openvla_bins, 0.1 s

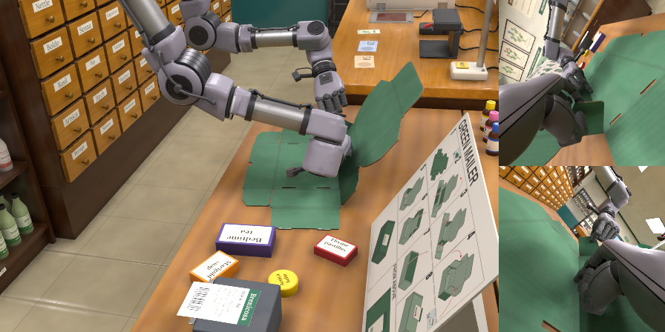R 207 1 1287, 35 52 78, 3 -84 55, 0, tips 21 44 80, 21 50 125, 5 44 75, -11 40 66, -27 38 60. L 219 -108 1380, 33 93 16, 22 -24 95, 0, tips 16 -40 103, 22 -55 109, 5 -45 63, -12 -43 56, -28 -40 51. Base. Camera 1504, -6 -87 -49

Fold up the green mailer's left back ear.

128 128 128 128 128 128 0 128 128 128 128 128 128 128 128 128 128 128 128 128 128 128 132 127 128 129 125 133 0 127 129 129 128 128 128 128 128 128 128 128 128 128 128 128 128 128 128
